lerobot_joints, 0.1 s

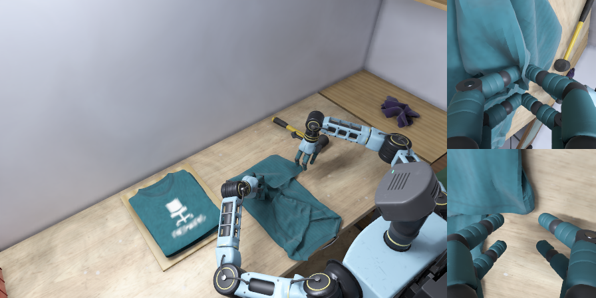R joints 85 37 -80 71 -90 93 -70, 570 -208 941, -3 11 -99, 24 -96 -12, 37, tips 19 -27 131, 19 27 131, -19 26 131, -19 -27 131. L joints 59 36 -54 88 -88 59 -22, 580 40 962, 25 -74 -62, 40 -51 76, 0, tips 19 9 129, 19 -6 128, -19 -5 127, -19 5 127. Torso joints 662. Base. Camera -96 610 2049, 61 -37 -71, -56 -83 -5
{"right_j1.pos": 85.3, "right_j2.pos": 36.6, "right_j3.pos": -80.0, "right_j4.pos": 70.9, "right_j5.pos": -89.6, "right_j6.pos": 93.4, "right_j7.pos": -69.8, "right_grip.pos": 33, "right_thumb_x.pos": 18.7, "right_thumb_y.pos": -26.8, "right_thumb_z.pos": 131.1, "right_index_x.pos": 18.6, "right_index_y.pos": 26.6, "right_index_z.pos": 131.4, "right_middle_x.pos": -18.6, "right_middle_y.pos": 26.4, "right_middle_z.pos": 131.1, "right_ring_x.pos": -18.6, "right_ring_y.pos": -26.8, "right_ring_z.pos": 131.3, "left_j1.pos": 58.7, "left_j2.pos": 36.3, "left_j3.pos": -54.4, "left_j4.pos": 88.1, "left_j5.pos": -88.4, "left_j6.pos": 59.3, "left_j7.pos": -22.4, "left_grip.pos": 0, "left_thumb_x.pos": 19.1, "left_thumb_y.pos": 9.2, "left_thumb_z.pos": 129.0, "left_index_x.pos": 18.6, "left_index_y.pos": -5.7, "left_index_z.pos": 128.0, "left_middle_x.pos": -18.6, "left_middle_y.pos": -4.7, "left_middle_z.pos": 127.5, "left_ring_x.pos": -18.6, "left_ring_y.pos": 5.2, "left_ring_z.pos": 127.3, "t1.pos": 661.6, "forward.pos": 0.0, "left.pos": 0.0, "turn_left.pos": 0.0}

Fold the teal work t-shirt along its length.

{"right_j1.pos": 83.7, "right_j2.pos": 37.2, "right_j3.pos": -80.8, "right_j4.pos": 72.3, "right_j5.pos": -90.6, "right_j6.pos": 91.7, "right_j7.pos": -69.2, "right_grip.pos": 36, "right_thumb_x.pos": 18.7, "right_thumb_y.pos": -28.4, "right_thumb_z.pos": 131.1, "right_index_x.pos": 18.6, "right_index_y.pos": 27.9, "right_index_z.pos": 131.4, "right_middle_x.pos": -18.6, "right_middle_y.pos": 27.3, "right_middle_z.pos": 131.1, "right_ring_x.pos": -18.6, "right_ring_y.pos": -28.1, "right_ring_z.pos": 131.3, "left_j1.pos": 58.7, "left_j2.pos": 36.3, "left_j3.pos": -54.4, "left_j4.pos": 88.1, "left_j5.pos": -88.5, "left_j6.pos": 59.3, "left_j7.pos": -22.4, "left_grip.pos": 0, "left_thumb_x.pos": 18.7, "left_thumb_y.pos": -9.1, "left_thumb_z.pos": 118.7, "left_index_x.pos": 18.6, "left_index_y.pos": 20.2, "left_index_z.pos": 111.3, "left_middle_x.pos": -18.6, "left_middle_y.pos": 19.0, "left_middle_z.pos": 112.1, "left_ring_x.pos": -18.6, "left_ring_y.pos": -18.6, "left_ring_z.pos": 112.0, "t1.pos": 661.6, "forward.pos": 0.2, "left.pos": 0.0, "turn_left.pos": 0.0}
